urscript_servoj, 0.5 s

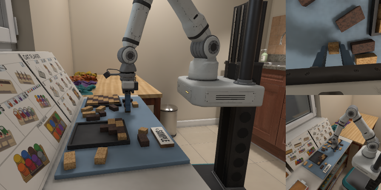R joints -22 36 126 0 18 16, 448 154 35, 0 0 -100, 9 -100 0, 31. Torso joints 488. Camera 432 945 278, -6 -97 -23, -100 6 1
servoj([-0.3767, 0.6309, 2.1969, 0.0054, 0.3105, 0.2825])
rq_move(182)
set_torso([0.488])

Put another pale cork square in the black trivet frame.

servoj([-0.3766, 0.6115, 2.1994, 0.0050, 0.3271, 0.2829])
rq_move(254)
